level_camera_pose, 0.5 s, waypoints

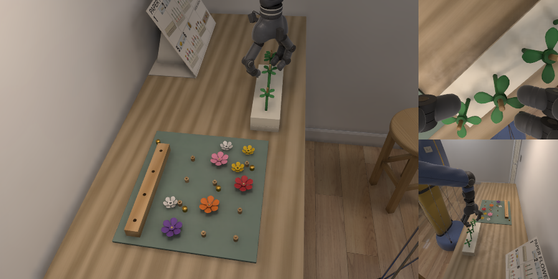R 139 650 934, 0 100 0, 84 0 55, 56, tips 0 -40 165, 15 39 166, -15 39 167. Base. Camera 817, -4 71 70, 100 6 0
R535663484500600500584500555056t500500500i500500500m500500500 B500500500

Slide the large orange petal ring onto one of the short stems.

R524654462500600500591500542056t500500501 B500501500
